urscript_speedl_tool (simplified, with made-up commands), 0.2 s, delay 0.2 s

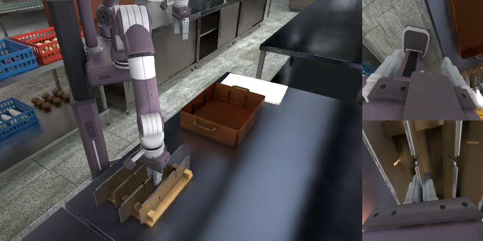R -81 630 563, 1 100 -1, -84 1 54, 10. L -1 348 1217, 0 100 0, 38 0 -93, 94. Base. Camera 685, 0 57 82, 100 -1 0

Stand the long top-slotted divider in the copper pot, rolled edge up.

right: speedl(in_tool([-0.002, 0.000, -0.122, 0.00, 0.00, 0.00]), a=5)
right: rq_move(255)
left: speedl(in_tool([0.000, 0.000, 0.000, 0.00, 0.00, 0.00]), a=5)
left: rq_move(0)
set_base([0.000, 0.000, 0.00])
